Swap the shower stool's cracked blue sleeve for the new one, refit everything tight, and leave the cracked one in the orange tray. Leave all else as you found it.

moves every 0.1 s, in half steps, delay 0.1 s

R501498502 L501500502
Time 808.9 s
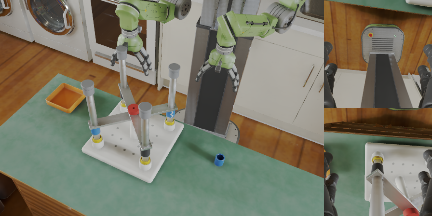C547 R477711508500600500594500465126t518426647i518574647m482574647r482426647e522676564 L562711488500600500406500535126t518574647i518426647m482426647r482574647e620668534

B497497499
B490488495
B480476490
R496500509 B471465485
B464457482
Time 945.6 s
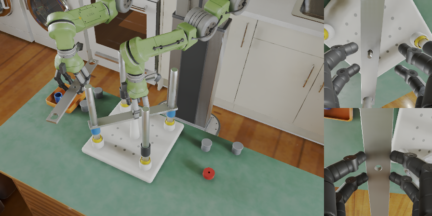C547 R429699467500600499597500476032t518477646i518525646m482525646r482477646e465648534 L489714452501600500541499409057t519537646i518463646m482463646r482536646e545660506

R536390461500476500500 L601496441500470500500
R546396461501476502500 L600512444500472500500
R553400461501474502500 L598522445499472498500
R568412465500476500500 L595532447499474498500
R583426471499476498500 L593540451499474498500
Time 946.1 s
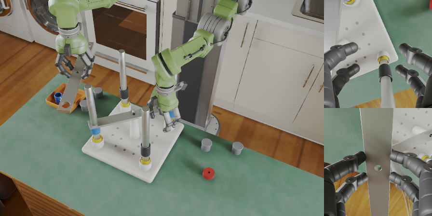C547 R438675457499600499600501495032t518477646i518525646m482525646r482477646e467632527 L512715438500600500561500421058t519537646i518463646m482463646r482537646e554662503

R600448481500476500500 L593548454500474500500
R608470492500476500500 L588554458500474500500
R614496503500476500500 L586560459499476498500
R612518514502476499500 L582566462497476500500
R602534524502476499500 L577570466497476500500
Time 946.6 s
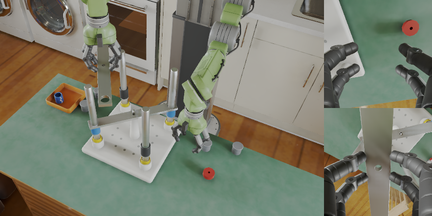C547 R464664452499600499599501517032t518477646i518525646m482525646r482477646e479625526 L535729426501600501577500437058t519537646i518463646m482463646r482537646e563667498

R589542526499478498500 L572576469497476500500
R558540522499484498500 L564580473499478498500
R528532514502492499500 L553578478497480500500
R508516507502496499500 L533562488497488500500
R500506503 L515542497497494500500
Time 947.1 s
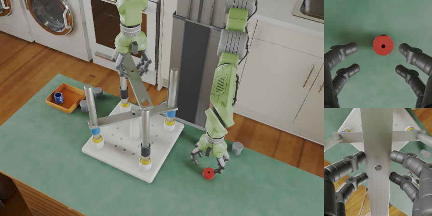C547 R483674457499600499595501533032t518477646i518525646m482525646r482477646e488635531 L554750417500600501589500455058t519537646i518463646m482463646r482537646e569669490

R498498504 L503518500
hold
L498496504
L500496503500500500500
L500498503
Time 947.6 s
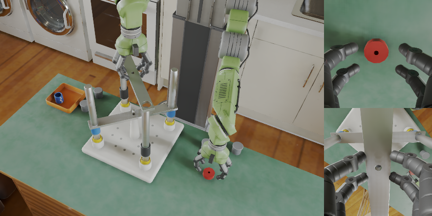C547 R483675457500600500594500533032t518477646i518525646m482525646r482477646e488635531 L555755416501600500590499456058t519537646i518463646m482463646r482537646e569670490

hold
hold
hold
R496498505
Rt500519493i500475491m500474490r500525491 L499496506
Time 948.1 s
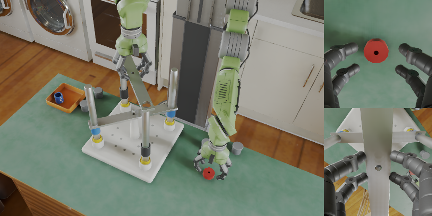C547 R483675457500600500594500533032t518477646i518525646m482525646r482477646e488635531 L555755416501600500590500456058t519537646i518463646m482463646r482537646e569669489

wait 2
L500496503
hold
R498500504
R498506507499502498500
R499512508
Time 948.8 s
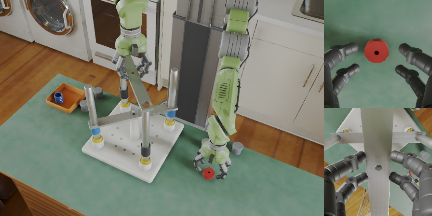C547 R483675457500600500594500533032t518477646i518525646m482525646r482477646e488635531 L555754416501600500590500456058t519537646i518463646m482463646r482537646e569669489

R500516507
R501520504
R500522503
R500516503
hold
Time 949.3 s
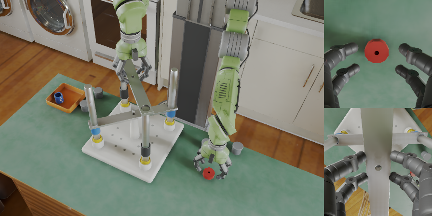C547 R483680457501600499595500532032t518477646i518525646m482525646r482477646e488639532 L555754416501600500590499456058t519537646i518463646m482463646r482537646e569669489

R499500506
R499498506
hold
R500506503 L498504504t499495500i500505500m500505500r500495500
R500524503 L498518504498502501500t499489500i500511500m500511500r500489500
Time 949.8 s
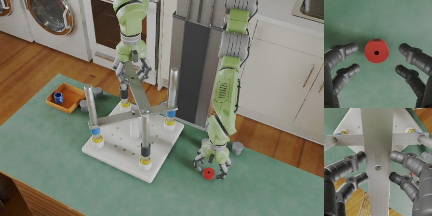C547 R483681457500600499595500532032t518477646i518525646m482525646r482477646e488640532 L555754416501600500590499456058t519537646i518463646m482463646r482537646e569669489

R500548503 L496528505t500488500i500512500m500512500r500488500
R498570504 L499530506t500489500i500512500m500512500r500489500
R498584504 L498522504t500498500i500502500m500502500r500499500
R498588504500502500500 L500514503t500495499i500508498m500508498r500492498
R498588504e501542504 L500504503t500498500i500502500m500502500r500499500
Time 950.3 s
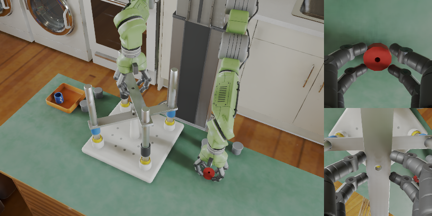C547 R483695457500600500595500532032t518477646i518525646m482525646r482477646e488649533 L554761417500600500589500455031t518523646i518476647m482476647r482524646e569669487

R501586504 L501500504500498500500t500496500i500504500m500504500r500497500
R501574504 L501490504t500497501i500503501m500502501r500498501
R500554503498500501500 L501476504r500497501
R498540504 L501464504t500498499i500503499m500503499r500497499
R500534503 L498460504t500492496i500512495m500512495r500489496e500494507
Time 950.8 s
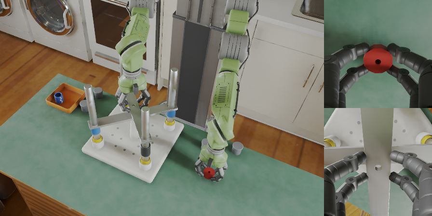C547 R482717457500600500595500532032t518477646i518525646m482525646r482477646e488660535 L554759416500600500590500456024t518520647i518480647m482480647r482521647e569670489

R499532506 L498468504t500487495i500520492m500520492r500481493
R500528503 L498482504t500485494i500521491m500521491r500480492
R498520504 L501494504t500489496i500516494m500516494r500484494
R500508503 Li500515495m500515495r500486495
hold
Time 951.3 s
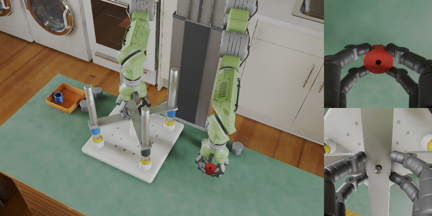C547 R482724457500600500595500532032t518477646i518525646m482525646r482477646e488662535 L554754417500600500590500456019t519518646i518483645m482483645r482519645e569669490

hold
Rt500511496i500486496m500485495r500514496
R498498504t500501500i500499500m500498500r500502500 L500494503
Rt500499500i500501500m500501500r500499500 L498480504500496500500
R500496503t500498500i500501500m500501500r500498500 L495462506500490500500
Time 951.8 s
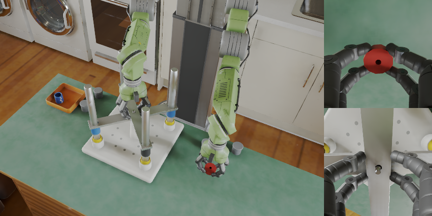C547 R482724457500600500595500532035t518475646i518526646m482526646r482476647e488662535 L554753417500600500590500457020t519518646i518482646m482482646r482519645e570669490

R500494503t500498500i500501500m500501500r500498500 L479438515500476500500
R500490503t500498500i500502500m500502500r500498500 L460422527500462500500t499489496i500517493m500516494r500484494
R498476504t500492500i500508500m500508500r500492500 L441418538500454500500t499487495i500519492m500519492r500482493
R496462505t500491500i500508500m500509500r500491500 L428426548500452500500t499485494i500522490m500521491r500479491
R488448507500496500500m500507500r500492500 L420436554500450500500m500523490r500478491
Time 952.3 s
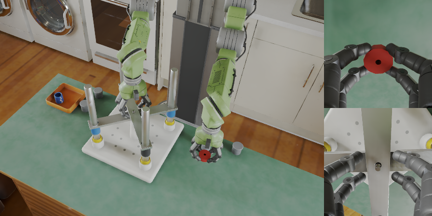C547 R482721457500600500595500532045t518469646i518531646m482531646r482470647e488661535 L546737422500600499599500483019t519518646i518483646m482483645r482519645e568670496

R474442512500494500500 L418442553503450500500t500484493i500522490
R449436522500490500500i500502500 L414448556503450500500m500522490
R427436532502486499500 L412450555503452500500
R412440540502482499500 L410456556500452500500
R406448544500482500500 L410456554500452500500
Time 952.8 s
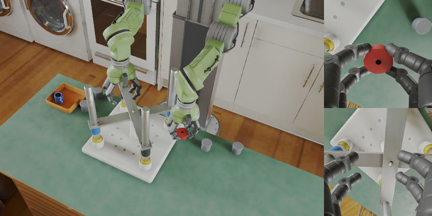C547 R468704463500600499591500541055t518465646i518536646m482536646r482464647e483655538 L522723437500600499595500530019t519518645i518483645m482483645r482518645e559670505

R402460550501482502500 L410462556500452500500
R402470552501482502500 L409462555501452502500
R404486556503480500500e465480526 L409468555501452502500
R405502557501480502500 L409472552501454502500
R411526558501478502500 L407478549500454500500
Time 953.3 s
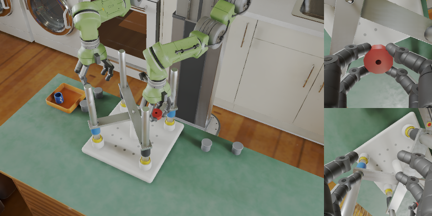C547 R443699476500600500583500556055t518465646i518536646m482536646r482464647e474650546 L498714450500600500574500567019t519518645i518483645m482483645r482518645e548668507

R419544559500478500500 L410484544500456500500
R434564556500478500500 L428490533501466502500
R448582554501476502500 L451498521501476502500
R464594546501474502500 L479500508
R478598541500474503500 L497500502t499490497i501515495m501514495r501486495
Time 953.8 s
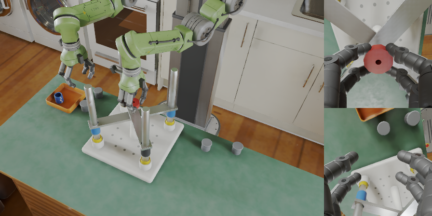C547 R427714488501600500571499571055t518465646i518536646m482536646r482464647e470656552 L482713457501600500554499584019t519518645i518483645m482483645r482518645e539665507

R490604534498472501500 L506498501500500503500i501515495m501514495r501486495
R497604530498470501500 Li501515495m501514495r501486495
R503606525500470500500 L503498500t499490496i501515494m501515494r501486494
R507602520500470503500 Li501515494m501514495r501486495
R507582512498480501500
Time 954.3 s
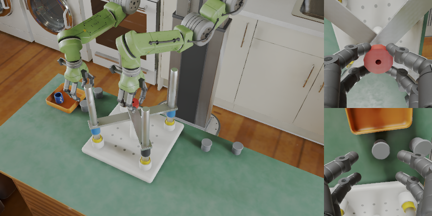C547 R425741496501600501550499586055t518465646i518536646m482536646r482464647e470667557 L482713457500600500554500584020t519518646i518483646m482483646r482519645e539666507

R505556506498490501500e498510497 Li501514494m501514495r501487495
R504524502 L504498502i501515494m501514494r501486495
R504506502
Li501515494m501515494r501486495
hold
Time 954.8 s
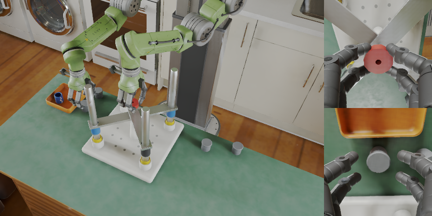C547 R425751497500600500544500590055t518465646i518536646m482536646r482464647e470670558 L482713457500600500554500584019t519518646i518483646m482483645r482519645e539666507

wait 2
R504498499 L503500500
R506498498 L504500499
hold
R503498500 L506498501
hold
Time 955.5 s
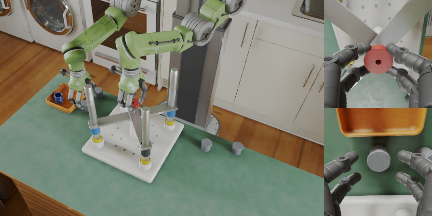C547 R426751497500600500544500590055t518465646i518536646m482536646r482464647e470670558 L482713457500600500554500584019t519518646i518483646m482483645r482519645e539666507

hold
L503508500i501515494m501515495r501486495
L506516501i501515494m501515495r501486495
L506518501i501515494m501515495r501486495
L504516502i501515495m501515495r501486495
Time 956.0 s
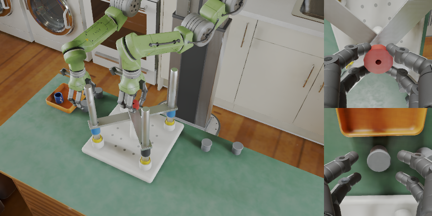C547 R426751497500600500544500590055t518465646i518536646m482536646r482464647e470670558 L482715457500600500554500584019t519518646i518483646m482483646r482519645e540667508

L502516503i501515494m501515494r501486495
L504516502i501515494m501515494r501486495
L503508500i501515494m501515494r501486495
Li501515494m501515494r501486495
Li501515494m501515494r501486495
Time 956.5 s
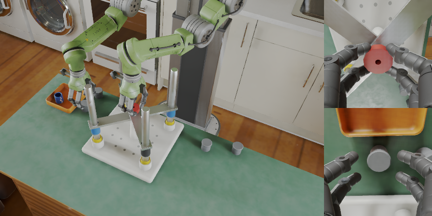C547 R426751497500600500544500590055t518465646i518536646m482536646r482464647e470670558 L482719457500600500554500584019t519518646i518483646m482482646r482518645e540668508

Li501515494m501515494r501486495
Li501514494m501514494r501487495
L504500502500510500500t499491496i501513495m501513495r501488495
L504500502498524501500t499491497i501512496m501512496r501488496
L504500502498544501500t499492497i501512496m501512496r501489496
L504500502500564500500i501513495m501513495r501488496
L503500500500586500500t500490496i501515494m501515494r501487495e498484497
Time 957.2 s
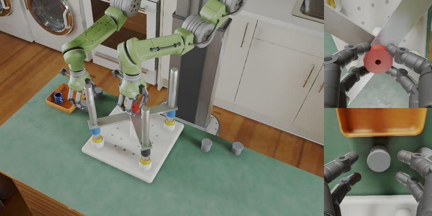C547 R426751497500600500544500590055t518465646i518536646m482536646r482464647e470670558 L482719457499600499567501574020t518518646i518482646m482482646r482518645e540668508

L503500500500602500500t500489496i501517494m501517494r501485495
L504500502500610500500t499488495i501517493m501517493r501484494
L503500500500612500500i501517493m501517493r501484494
L503500500500614500500i501517493m501516493r501484494
L503500500500614500500t499489496i501517494m501516494r501485495
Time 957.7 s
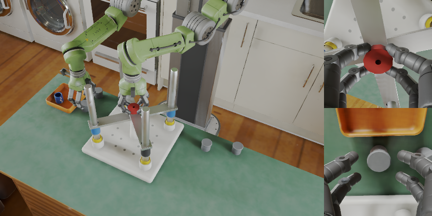C547 R426751497500600500544500590055t518465646i518536646m482536646r482464647e470670558 L482719457500600500600500497019t519518645i518483646m482483645r482518645e540665508

L503500500500612500500i501517494m501516494r501485495
L503500500498612501500i501516494m501516494r501485495
L503500500498612501500i501517493m501516494r501485494
L503500500500612500500i501517493m501516494r501485494
L503500500500614500500i501517494m501516494r501485495
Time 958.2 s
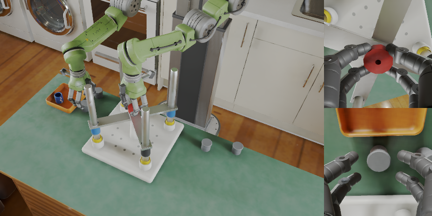C547 R426751497500600500544500590055t518465646i518536646m482536646r482464647e470670557 L483719457499600500543500410019t518518645i518482646m482482645r482518645e541662508

L503500500500612500500i501516494m501516494r501485495e498478497
L503500500500612500500i501516494m501516494r501485495
L503500500500612500500i501517494m501516494r501485495
L503500500500614500500i501517494m501516494r501485495
L503500500500614500500i501517494m501516494r501485495
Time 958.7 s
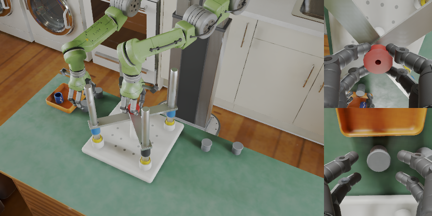C547 R426751497500600500544500590055t518465646i518536646m482536646r482464647e470670557 L483719457500600501457501410019t518518645i518482646m482482645r482518645e540658508

L501500502500612500500i501517493m501516494r501485494
L501500502500612500500i501517493m501516494r501485494
L503500500501612502500i501517493m501516494r501485494
L503500500501612502500i501517493m501517494r501485495
L501500502500614500500i501517494m501516494r501485495
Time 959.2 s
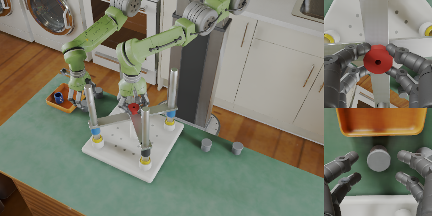C547 R426751497500600500544500590055t518465646i518536646m482536646r482464647e470670557 L483719457500600500401501487019t518518645i518483646m482482646r482518645e540654508

L501500502500612500500i501516494m501516494r501485495
L501500502500612500500i501516494m501516494r501485495
L503500500500612500500i501517493m501517493r501485494
L501500502500614500500i501517493m501516493r501485494
L501500502500606500500i501517493m501516494r501485494e499498498
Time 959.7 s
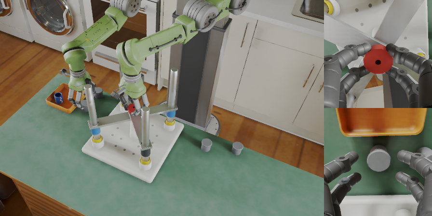C547 R426751497500600500544500590055t518465646i518536646m482536646r482464647e470670558 L483719457501600500443501582019t518518645i518483646m482483645r482518645e540650508

L504500502500568500500i501516494m501516494r501485495
L504500502500528500500i501516494m501516494r501485495
Li501516494m501516494r501485495
Li501516493m501516494r502485494
Lt500492497i501513495m501512495r501488496
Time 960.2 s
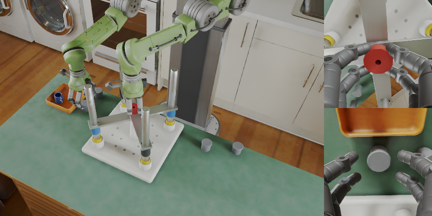C547 R426751497500600500544500590055t518465646i518536646m482536646r482464647e470671558 L483719457501600500481501598019t518518645i518483646m482482645r482518645e540650508

L504500502501498502500t500497499i500504499m500504499r500496499
L504500502501496502500t500501500i500499500m500499500r500501500
L504500502501494502500t500501500i500499500m500499500r500501500
L504500502500490500500t500502500i500499500m500499500r500502500
L504500502500478500500t500502500i500498500m500498500r500503500
L504500502500462500500t499506500i500493500m500494500r500507500
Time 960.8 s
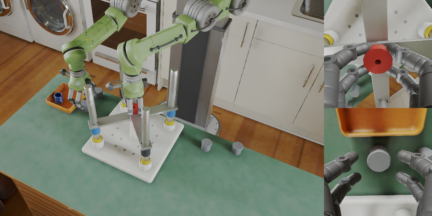C547 R426751497500600500544500590055t518465646i518536646m482536646r482464647e470671558 L483719457500600500477500597023t519520646i518481646m482480646r482520646e541651508

L504500502500432500500t499512500i500487500m500487500r500513500
L504498502498406501500t500510501i500486501r500510501
L502498503498392501500i500491501m500493501r500506501
L501498502500388500500i500498501
L500498500500388500500i500501500
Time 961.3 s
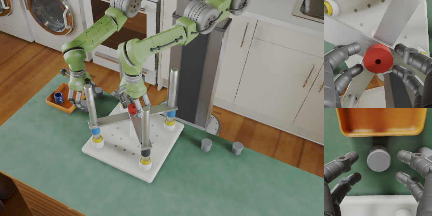C547 R426751497500600500544500590055t518465646i518536646m482536646r482464647e470671558 L483719457500600500418500557050t519532647i518466647m482468646r482532646e541655509

L502498499500388500500
L503498500500388500500
L504498502500388500500
L502498503500388500500
L504498502498388501500
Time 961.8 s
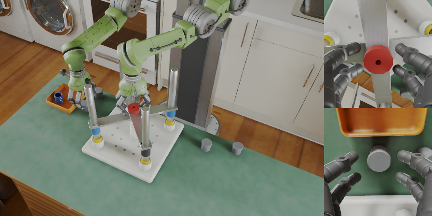C547 R426751497500600500544500590055t518465646i518536646m482536646r482464647e470671558 L483719457500600500408500462049t519532647i518467647m482468647r482532647e541659509

L503498500498390501500
L501500502500390500500
L501498502502388499500
L503498500500388500500
L503498500500388500500
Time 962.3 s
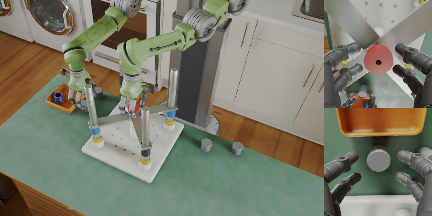C547 R426751497500600500544500590055t518465646i518536646m482536646r482464647e470671558 L483719457500600500471500404049t519532647i518467647m482468647r482532647e541662509

L503498500500388500500
L502498503500388500500
L502500503500390500500
L501498502500390500500
L503498500500390500500e498500497
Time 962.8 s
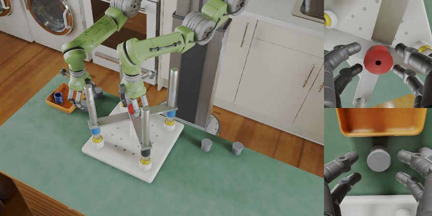C547 R426751497500600500544500590055t518465646i518536646m482536646r482464647e470671558 L483719457500600500564500423049t519532647i518467647m482468647r482532647e540665508

L503498500500388500500
L504500502500388500500
L504500502500388500500
L503498500500388500500
L503498500498388501500
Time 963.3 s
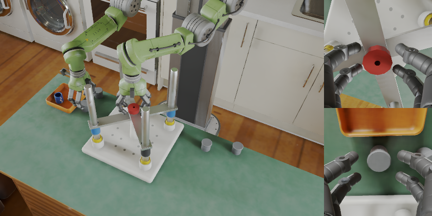C547 R426751497500600500544500590055t518465646i518536646m482536646r482464647e470670558 L483719457501600501599499511049t519532647i518467647m482468647r482532647e540667508

L503498500498388501500
L504500502500388500500
L501498502500396500500
L501498502500432500500
hold
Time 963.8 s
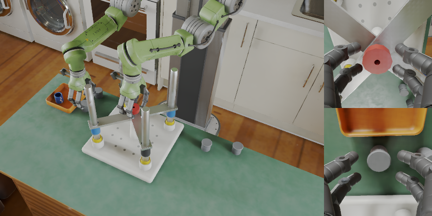C547 R426751497500600500544500590055t518465646i518536646m482536646r482464647e470670558 L483719457500600500547500588049t519532647i518467647m482468647r482532647e540669508

hold
L504498502
Lt500497500i500503500m500503500r500497500
L504500502498502501500t500492500i500509500m500509500r500492500
L503500500498506501500t500488500i500512500m500512500r500488500
L503500500500520500500t500495500i500505500m500505500r500495500
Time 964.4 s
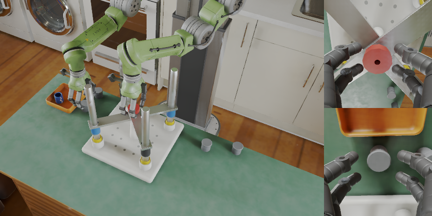C547 R426751497500600500544500590055t518465646i518536646m482536646r482464647e470670558 L483719457500600500536500593043t519529647i518470647m482471647r482530647e540670508

L503500500500538500500t500495499i500507498m500508498r500493498
L504500502500568500500t500490497i500515495m500514495r500486496
L502500503500594500500t500485495i500521492m500521492r500479493
L502500503500608500500r500483494
L502500503501612502500r500486495
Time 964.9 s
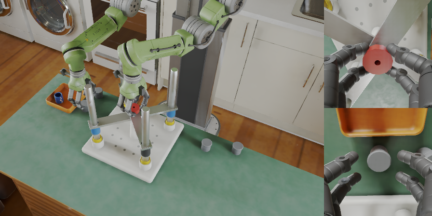C547 R426751497500600500544500590055t518465646i518536646m482536646r482464647e470670558 L483720457500600500580500560021t519518646i518481645m482483645r482517645e540669508

L502500503500612500500m500516494
L502500503500612500500r500486495
L502502503500612500500
L505502504500612500500
L505502504500612500500
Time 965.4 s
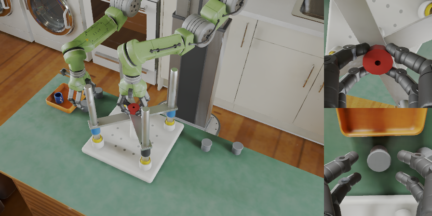C547 R426751497500600500544500590055t518465646i518536646m482536646r482464647e470670558 L483720457500600500597500476021t519518645i518481645m482483645r482517645e540667508

L505502504502612499500
L505502504502612499500e499480498
L505502504500610500500
L505502504500612500500
L505502504500612500500
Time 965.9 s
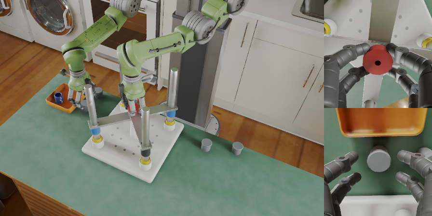C547 R426751497500600500544500590055t518465646i518536646m482536646r482464647e470670558 L482720457500600500524500403021t519518645i518481645m482483645r482517645e540663508

L507502502500612500500
L507502502500612500500
L507502502500612500500
L507502502499612498500
L506502501499612498500
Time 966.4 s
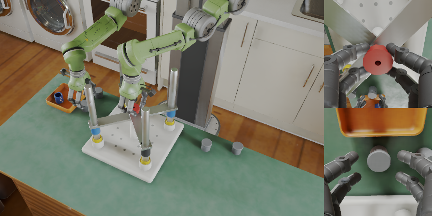C547 R426751497500600500544500590055t518465646i518536646m482536646r482464647e470670558 L482720457500600500440500420021t519518646i518481645m482483645r482517645e541661509

L506502501502612499500
L506502501502610499500
L506502501500612500500
L506502501500612500500
L506502501500612500500
